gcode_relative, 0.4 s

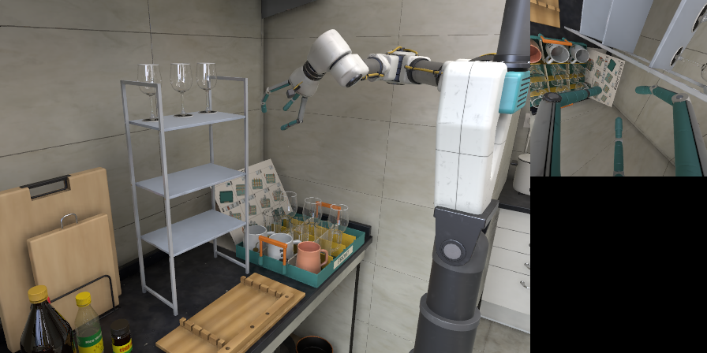R 587 -133 559, 72 -23 -66, 62 -21 75, 75, tips 0 -44 200, 38 22 200, -38 22 200. Base. Camera -143 823 746, 60 -74 -31, -77 -63 1

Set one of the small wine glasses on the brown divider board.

G91 G1 X2.8 Y57.3 Z77.9 A-0.7 B-0.1 C6.1 S74.8
